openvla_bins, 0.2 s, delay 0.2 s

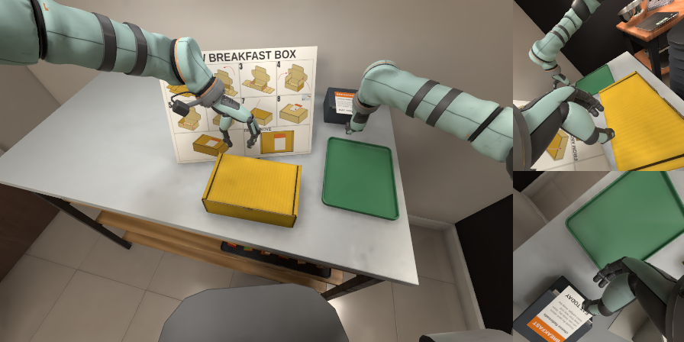R 298 -166 671, 14 -37 92, -9 92 38, 35, tips 13 15 104, 18 64 106, 3 63 105. L -40 -66 517, 0 72 69, -100 3 -3, 34, tips 13 -16 104, 18 -62 105, 3 -62 105. Base. Camera 1402, 0 -58 -81

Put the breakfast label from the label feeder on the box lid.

127 127 128 128 128 128 114 128 128 128 128 128 128 128 128 128 128 128 128 128 128 128 104 128 128 128 128 128 128 128 128 128 128 128 128
